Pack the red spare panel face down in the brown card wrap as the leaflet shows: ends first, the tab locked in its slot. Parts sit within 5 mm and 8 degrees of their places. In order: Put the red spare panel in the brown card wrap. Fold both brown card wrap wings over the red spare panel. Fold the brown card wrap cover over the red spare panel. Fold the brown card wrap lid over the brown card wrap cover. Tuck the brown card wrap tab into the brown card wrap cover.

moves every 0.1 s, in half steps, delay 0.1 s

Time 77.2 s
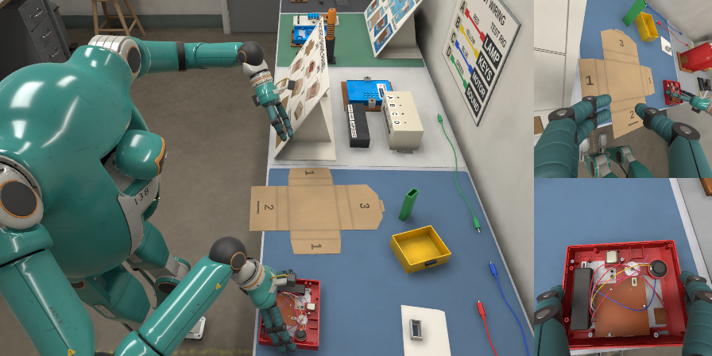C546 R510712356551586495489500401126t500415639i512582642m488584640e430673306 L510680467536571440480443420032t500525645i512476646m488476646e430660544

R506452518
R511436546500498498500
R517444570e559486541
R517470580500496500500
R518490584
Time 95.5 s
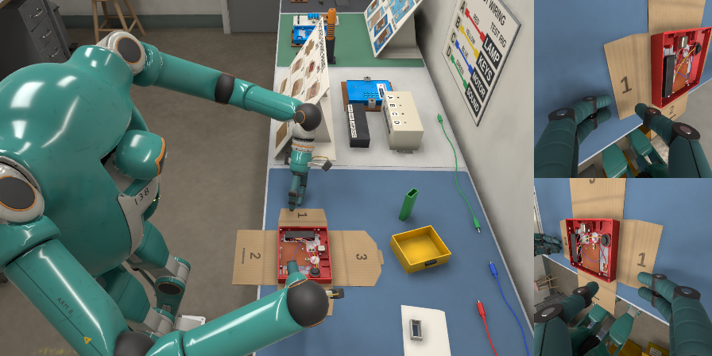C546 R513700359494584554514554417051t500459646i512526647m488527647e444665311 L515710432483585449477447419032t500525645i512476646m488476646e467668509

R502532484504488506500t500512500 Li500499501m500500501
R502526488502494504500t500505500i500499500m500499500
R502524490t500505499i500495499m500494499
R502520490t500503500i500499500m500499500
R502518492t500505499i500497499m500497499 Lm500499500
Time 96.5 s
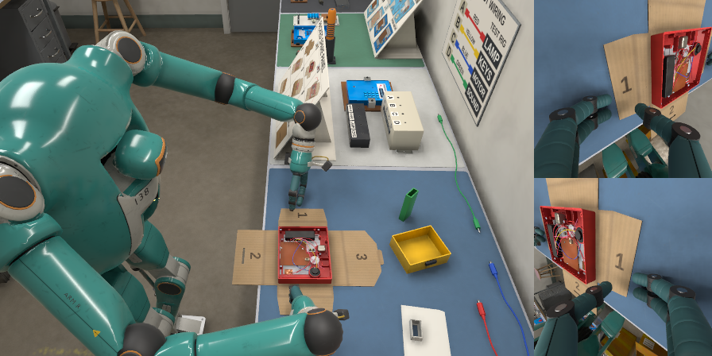C546 R514710354486582556516557420029t500476645i512521646m488522646e447664314 L515710432484585449477447419032t500525645i512477646m488476647e467668509

R500504500i500504501m500503501
R500506500i500505501
Rm500504501
Ri500506502
Rm500505502
Ri500507502
Ri500508502m500506502 L500502498i500497501
R500502506500498500500 L500502492
R500500514i500508502m500507502 L500500486
R502500518i500508502 L500500482
R502502518 L500500484
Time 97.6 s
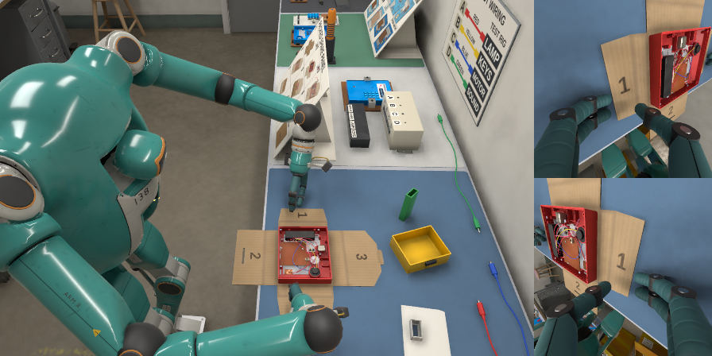C546 R513709355486582555517557419032t500475645i512524647m488525647e447664314 L515710430483585449477447419032t500525645i512476647m488476647e468668508

R500500514502494496500 L500496490500506496500i500498500
R496496510502488492500i500504501m500502500 L498490496500512492500
R494492506500486480500i500502501m500501500 L496488498500514480500
R492490504501486470500i500499500m500498499 L492488500499514470500i500502500
R488494502501490464500i500496499m500496499 L488494500499508464500
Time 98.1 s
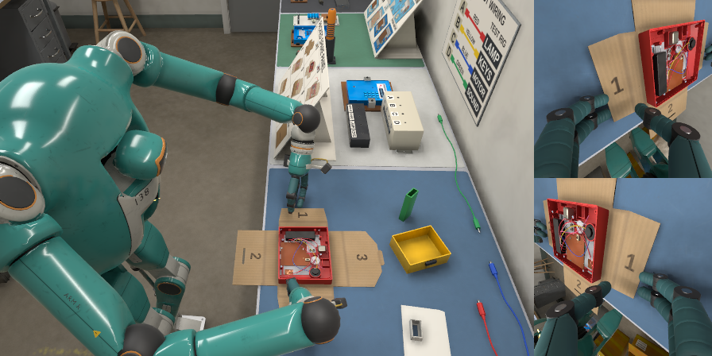C546 R513708357489584554527555420038t500475645i512531648m488528648e446665313 L515708428486586451467449420034t500525645i512472647m488476647e468667508

R488500502501496462500i500494499 L488500500499502462500i500504499
R490504502501502462500i500493499 L490506500499498462500i500505499
R490506502503508464500i500492499 L490506498497494464500i500506499
R494504504508518474500i500492498 L492504496490482476500i500506499
R496502506514528486500i500492498 L496502494484472488500i500506499
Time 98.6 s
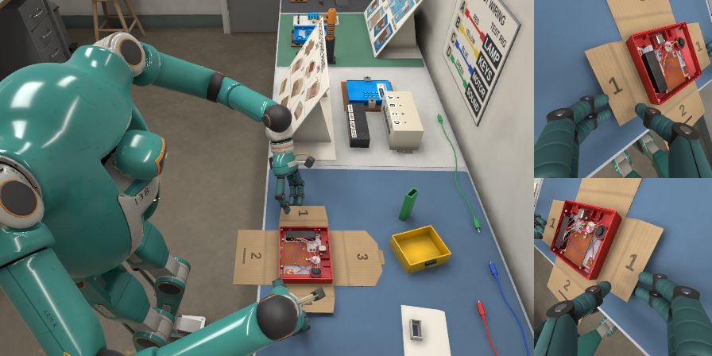C546 R511708357517583553544541421035t500475645i512529648m488525647e430673306 L512708428516585450451462421034t500525645i512473647m488476647e459671517

R500502506518534492500i500492498 L498502494482468492500i500506498
R500502506518532494500i500492498 L498502494482468494500i500507498
R498502506512520496500 L500502496488480498500
Ri500493498 L500502496496492500500i500506499
Ri500493499
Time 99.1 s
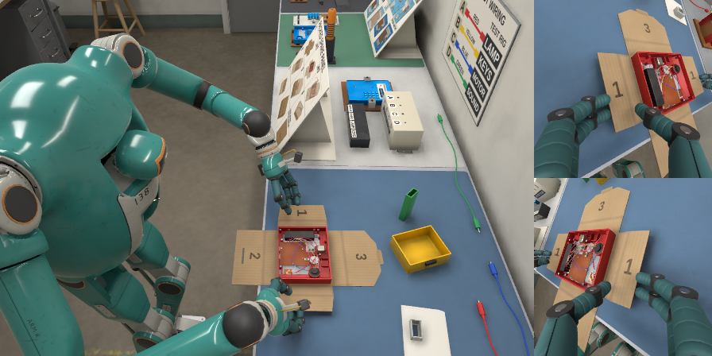C546 R511708358538574555528548417033t500475645i512525647m488524647e418680306 L512708427535576445468455417033t500525645i512475646m488476647e448679518

Ri500493499
R502502504502502502500i500493499 L500502498498500502500
R504502502508512510500 L502502498494488508500
R506502502514524516500 L506502498488476518500i500506500
R508502502514528522500 L508502498488472524500
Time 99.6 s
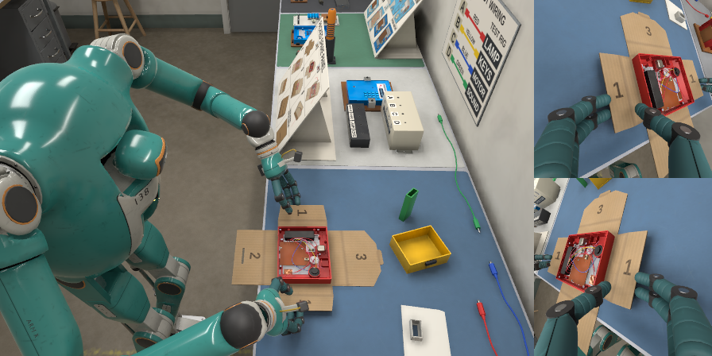C546 R511708358539573555523550417032t500475645i512524646m488524647e418681306 L513708428537576446473453416032t500525645i512476646m488476647e447680517

R510500504511526528500 L510500498489472528500
R510500504509524530500 L510500496491474530500
R510500504507524528500i500497500 L510500494493476528500m500502499
R506496510506514522500i500499500 L506496490496486522500i500502499e522496482
R504490516504502514500m500498499 L502490484498498514500m500504499e524490486
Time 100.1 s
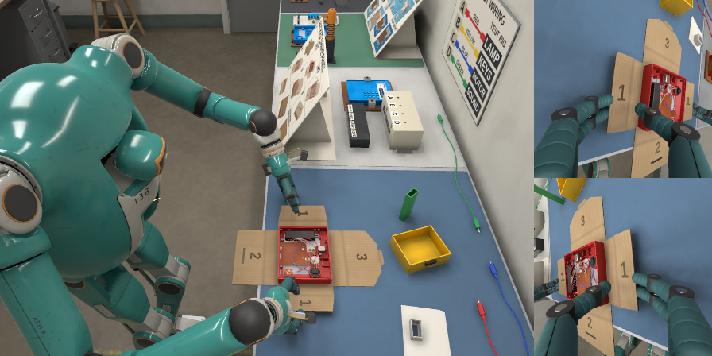C546 R513707358536576554494560420031t500475645i512520646m488526647e422681309 L515708428532579448503444417032t500525645i512479646m488474647e449682512

R504488520502498510500i500500501m500496499 L500488480498504510500i500501500e524492486
R502492522502496510500i500500501 L500490478498504510500i500501500m500506499
R502498520i500500501m500494499 Li500501501m500507499
Ri500501501m500493499 L500500490i500501501m500505499
R500498502m500495499 Li500500501m500502500
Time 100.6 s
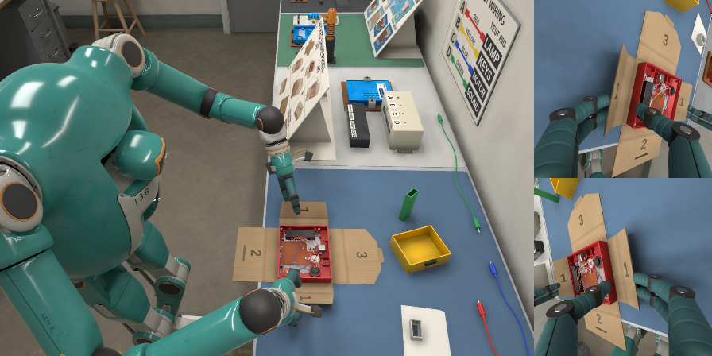C546 R514705361529579554485560421032t500475645i512522646m488525647e427679310 L515705424525581447511444418031t500525645i512478646m488476647e454681509

Ri500501500 Li500499500
Ri500501500 Li500498500
hold
Ri500501500 L500502498
Rm500499500 Lm500502499
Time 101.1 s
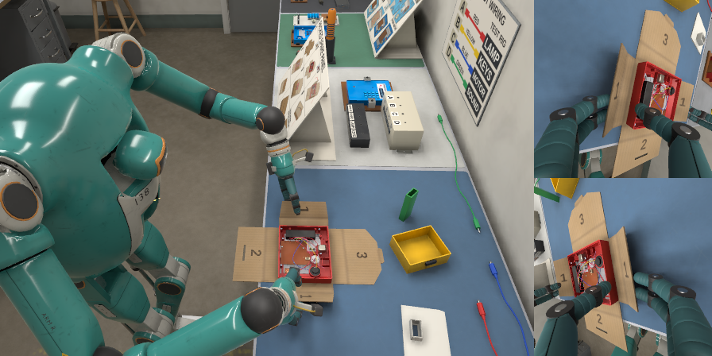C546 R514705362529579555485560421031t500475645i512523647m488522646e428679311 L515705424524581447511443418032t500525645i512476647m488476647e454681509

hold
hold
R500498510502500500500m500499500 L502496496500502502500
R500494522502498502500m500499500 L502488492498504502500
R499480530502494502500m500500499 L500476484498508504500
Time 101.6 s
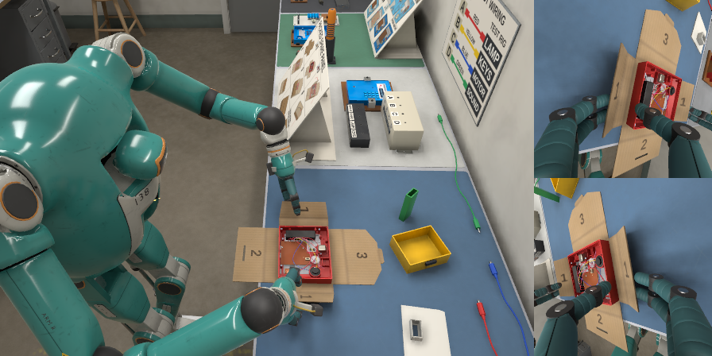C546 R514705362529578555485560422031t500475645i512524647m488523646e428679311 L515705424523581447511444418032t500525645i512476647m488476646e455680508

R499468532504492502500m500499500 L500468476496512506500
R501470536506490504500m500499500 L501472466496514506500m500503500
R501478540506488506500 L499482462496516506500
R501488544506486506500 L499490456496516506500
R501494546506486504500m500497499 L499496454494514506500m500504499
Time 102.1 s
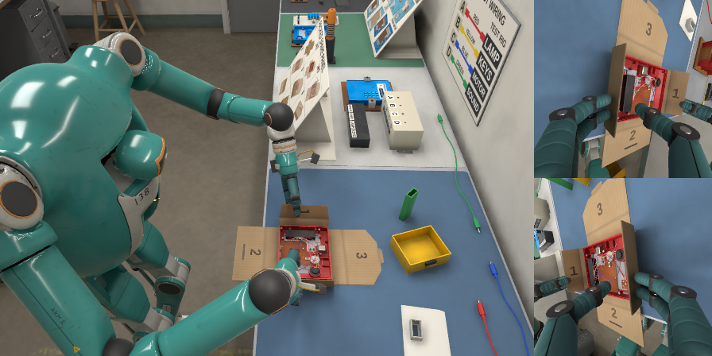C546 R514698371522577560489563423033t500475645i512524647m488525647e434677314 L515698416514581442504441419033t500525645i512476647m488475647e461678503

R501502542506488504500 L499504460494512506500
R501512536506490504500 L499512468496510506500m500503499
R502520526504492502500m500497500 L500520476498508504500
R500522518502496502500 L498522482
R500518510m500498500 L500516492m500501500
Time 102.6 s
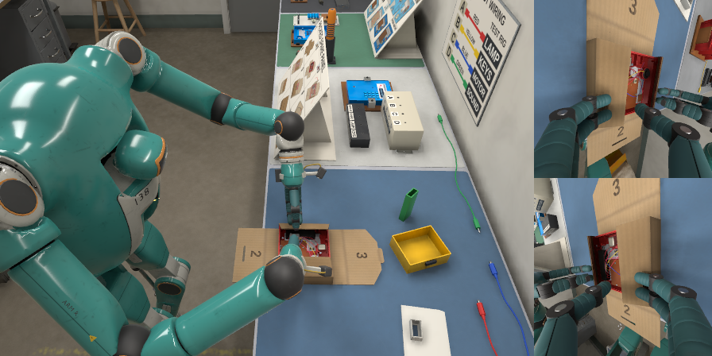C546 R514699381512575565495566425032t500475645i512524647m488524646e439677320 L514700407503579439499439421031t500525645i512476647m488478646e465677496

L500508498m500498500
Rm500501500 Lm500498501
Rm500502500 Lm500497501
Ri500502500m500503501 L502502500t500504500i500493500m500492501
R498502498 L512500498502500500500t500513500i500483500m500481500
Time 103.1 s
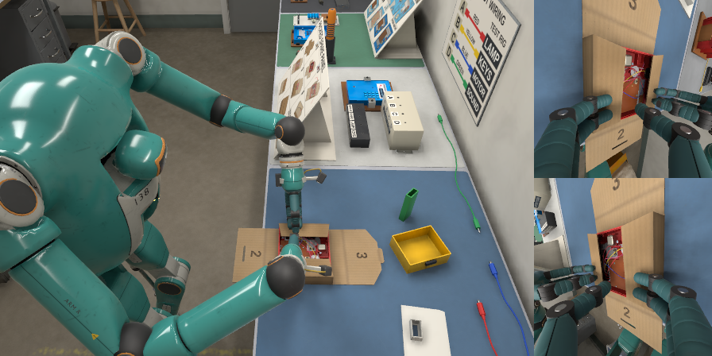C546 R514701382512575565495566425030t500475645i512523646m488521646e439677321 L514701406503579438498438421030t500525645i512477646m488478646e465678495

R496500498m500504501 L524496496504502500500t500520500i500473500m500470500
R498500496500502500500i500502501m500504501 L530496495506502500500t500525500i500464499m500460498
Rm500505501 L532500497t500521500i500463496m500461496
L534506497506500500500i500466495m500464495
L534512495508502502500i500473494m500471494
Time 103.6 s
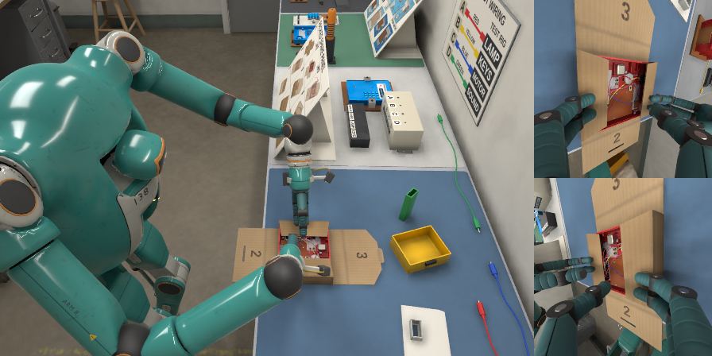C546 R513701382512575565494566425031t500475645i512524647m488522646e439678320 L519699404502580440497440420084t500551646i512450646m488450646e470674491

Rm500505501 L536516493512502500500i500479495m500477495
L538518491518502498500i500485497
Rm500506501 L536504479524502498500i500509503m500496499
Rm500506502 L534498475530502501500i500518505m500505502
L525502472532502501500i500522505m500510504
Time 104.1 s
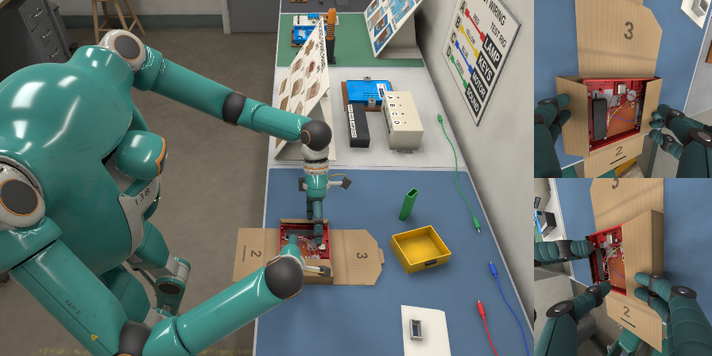C546 R514701382512575565494566425031t500475645i512524647m488523646e439678320 L527701402500587451497451413118t500557645i512423641m488422640e478666481

Ri500500499 L514506474534502501500i500519504m500517505
L506510474536502499500t500499500i500516503m500517504
R500502500i500499500 L502512474536502499500i500511502
L498514476536502501500i500507501m500507501
L498514478534502501500t500501500i500503500
